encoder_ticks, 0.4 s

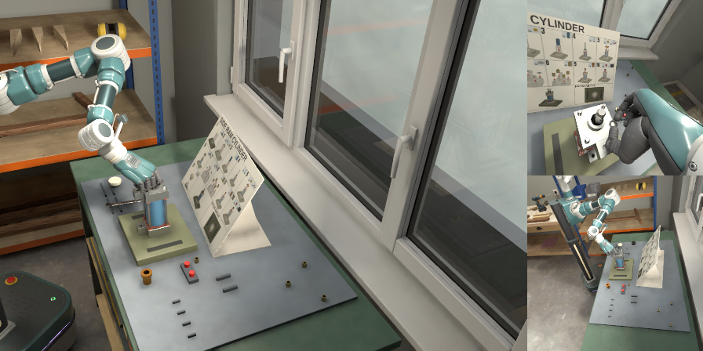R joints 114 42 87 115 -59 -76 -79, 90 -652 1008, 27 3 -96, 10 -100 0, 3, tips 18 33 106, 18 58 108, 7 44 66, -10 42 60, -22 40 54. Torso joints 700. Base. Camera -957 -1428 1920, 77 31 -56, 40 -91 6
3347,2526,3043,3359,1374,1186,1152,3,18,33,106,18,58,108,7,44,66,-10,42,60,-22,40,54,700,0,0,2048

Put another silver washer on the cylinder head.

3348,2534,3052,3364,1396,1185,1131,1,18,34,106,19,56,107,7,44,66,-10,42,60,-21,40,54,700,0,0,2048
